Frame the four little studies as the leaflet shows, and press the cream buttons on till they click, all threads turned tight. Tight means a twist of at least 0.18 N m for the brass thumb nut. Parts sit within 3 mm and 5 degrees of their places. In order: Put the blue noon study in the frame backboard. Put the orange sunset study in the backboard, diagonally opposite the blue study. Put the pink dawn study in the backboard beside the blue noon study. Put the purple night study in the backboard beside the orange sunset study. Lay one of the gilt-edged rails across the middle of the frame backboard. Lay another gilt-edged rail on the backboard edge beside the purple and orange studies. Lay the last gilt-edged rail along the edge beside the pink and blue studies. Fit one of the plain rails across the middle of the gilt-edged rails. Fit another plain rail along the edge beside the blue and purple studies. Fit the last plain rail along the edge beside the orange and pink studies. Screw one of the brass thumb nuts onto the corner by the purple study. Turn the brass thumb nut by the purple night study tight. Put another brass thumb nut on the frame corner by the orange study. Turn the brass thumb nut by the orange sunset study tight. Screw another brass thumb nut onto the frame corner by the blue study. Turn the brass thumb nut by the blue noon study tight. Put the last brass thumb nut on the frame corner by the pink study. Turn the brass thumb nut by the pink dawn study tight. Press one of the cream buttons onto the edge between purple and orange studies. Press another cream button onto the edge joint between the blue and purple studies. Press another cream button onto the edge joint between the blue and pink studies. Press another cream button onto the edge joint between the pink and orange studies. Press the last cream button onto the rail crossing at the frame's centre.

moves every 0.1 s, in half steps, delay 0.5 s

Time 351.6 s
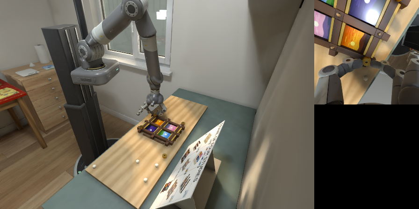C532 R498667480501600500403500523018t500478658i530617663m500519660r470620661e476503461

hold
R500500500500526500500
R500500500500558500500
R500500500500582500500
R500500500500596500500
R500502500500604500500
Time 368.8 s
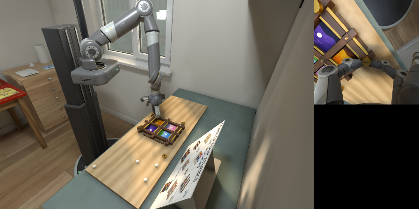C532 R498668480500600500474500597022t500476658i530624657m500521660r470623658e482511522

R500500500500472500500
R500500500500444500500r500502498
R500500500500422500500t500500499
R500500500500406500500
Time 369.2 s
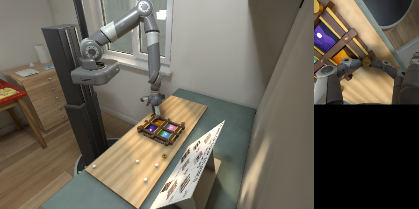C532 R498668480500600500474500597025t500475658i530625657m500522660r470621660e482511522

R500498500500400500500
R500498500500398500500
R500498500500394500500
R500500500500392500500
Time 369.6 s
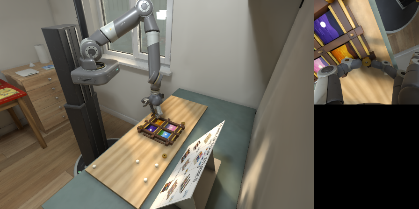C532 R498668480500600500447500585023t500475658i530624658m500522660r470625657e482510520

R499500498500390500500
R500498500501390502500e497484436
R500498500501390502500e495488440
R502498499502392499500
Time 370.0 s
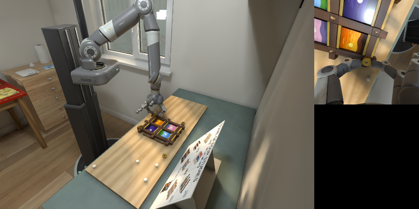C532 R498668480500600500403500523023t500475658i530624658m500522660r470625657e482507513

R500500500502406499500
R500500500500424500500
R500500500500452500500
hold
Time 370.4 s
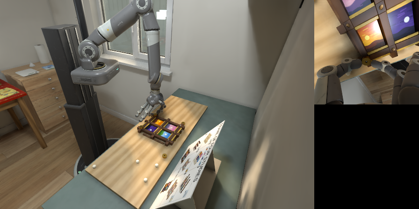C532 R498668480500600500418500442023t500475658i530624658m500522660r470625657e482503501

hold
Rt500502500m500498500
Rt500505500m500495500
Rm500495500
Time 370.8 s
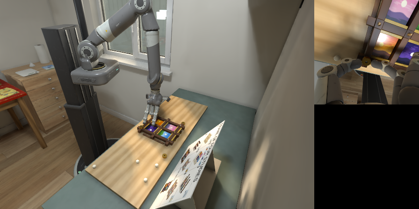C532 R498667480500600500471500404023t500475658i530624658m500522660r470625657e481502492

Rt500504500m500499500
Rt500500499m500497498
Rt500506496i500498502m500487493r500495504
Rt500511493i500494505m500479488r500493506
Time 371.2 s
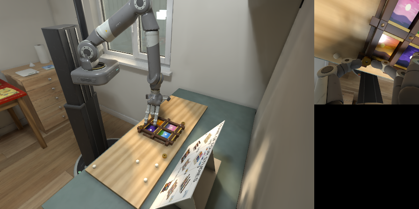C532 R498667480500600500474500403022t500476658i530624658m500521660r470625657e481502491

Rt500515492i500491508m500475485r500493506
Ri500492507r500492506
Rt500515491i500492506m500474484r500492506
Ri500493505r500492506
Ri500495503r500492505
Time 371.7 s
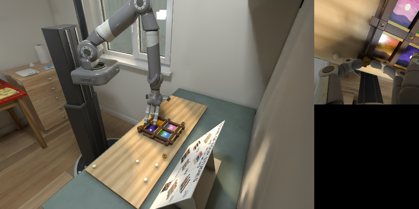C532 R498667480500600500474500404018t500478658i530623658m500520660r470622659e481502491

Rr500492505
Ri500501499r500493504
Rm500474484r500493504
hold
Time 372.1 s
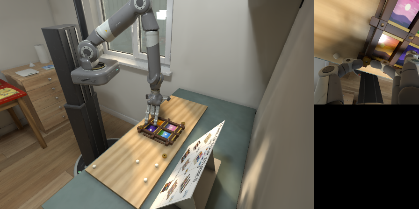C532 R498667480500600500474500403018t500478658i530611668m500520660r470613667e481502490

hold
Ri500508495r500511493
Ri500511493r500514490
Ri500511492r500514490
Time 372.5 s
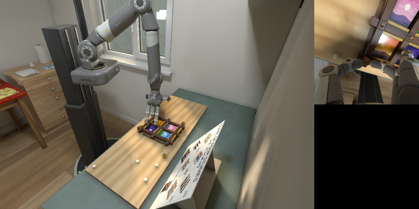C532 R498667480500600500474500404018t500478658i530605672m500519661r470605671e481501491

Ri500513490r500513489
Ri500505496
Ri500501500r500506496
Rr500501499
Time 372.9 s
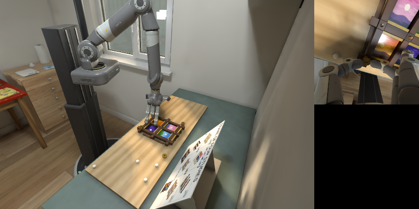C532 R498667480500600500474500403018t500478658i530607671m500519661r470609669e481502492

hold
hold
R500502500500526500500
R500502500500554500500
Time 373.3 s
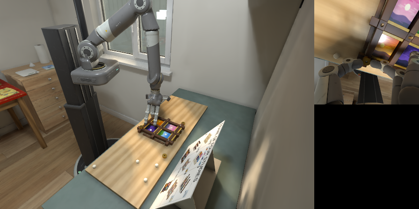C532 R498667480500600500474500403018t500478658i530619662m500519661r470623658e481501491

R498502501501572502500
R498504501500578500500
R501504502500570500500
R500504500500558500500
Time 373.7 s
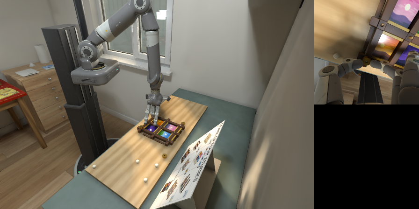C532 R498667480500600500472500404018t500478658i530616664m500519661r470623658e481501491

R501504502500546500500
R500504503500536500500
R501504502500522500500
hold
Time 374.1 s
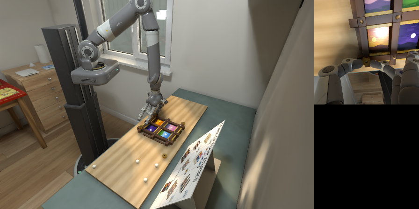C532 R498667480500600501428501431018t500478658i530616664m500519660r470623658e481502495

hold
R501504502500516500500
R501504502500532500500
R501504502498538501500
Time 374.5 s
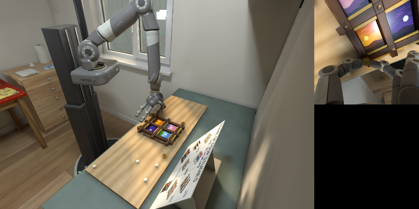C532 R498668480500600501410501456017t500478658i530616664m500519660r470623658e482503499

R501504502498538501500
R501504502500524500500
hold
R502504499500504500500
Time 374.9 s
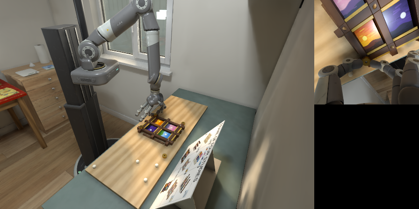C532 R498668480500600501407501464018t500478658i530616664m500519660r470623658e482503500

hold
R502504499500504500500
R502504499500518500500
R503504500500532500500
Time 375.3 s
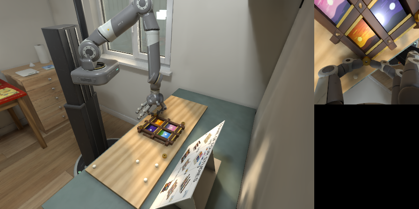C532 R498668480500600501401500483018t500478658i530616664m500519660r470623658e482504504

R501504502500538500500
R501504502500536500500
R503504500500522500500
hold
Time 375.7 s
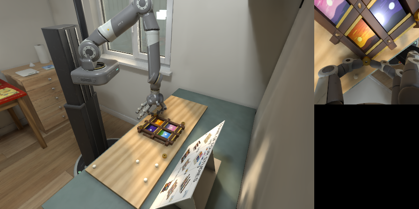C532 R498667480500600501401500486018t500478658i530616664m500519660r470623658e482504504

hold
Rt500512493i500503498m500480489
Rt500504498i500501499m500493497
Rt500499500i500499500m500501500
